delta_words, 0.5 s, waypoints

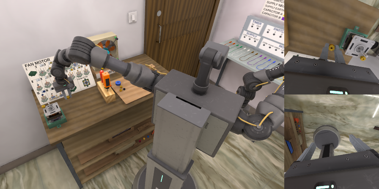R 580 848 727, 0 100 0, 81 0 -58, 110. L -454 792 836, 1 100 -1, -79 0 -61, 20. Base. Camera 1762, 2 67 74, 100 -2 0

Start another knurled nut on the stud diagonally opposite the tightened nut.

R right 1 L left 40 down 6 near 75 ccw 7 close 9 B500500500
